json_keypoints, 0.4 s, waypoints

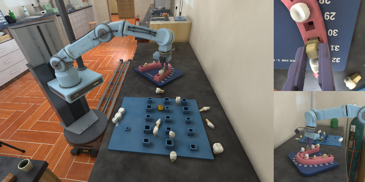R 675 341 79, 1 18 -98, 100 -6 0, 18. Camera 1017 -368 491, -51 61 -61, 79 61 -6
{"arm": {"points": [673.7, 319.5, 196.8, 655.9, 341.8, 78.7, 693.9, 339.5, 78.6]}}

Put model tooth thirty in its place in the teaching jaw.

{"arm": {"points": [673.7, 319.5, 181.6, 664.6, 341.2, 63.5, 684.6, 340.1, 63.5]}}
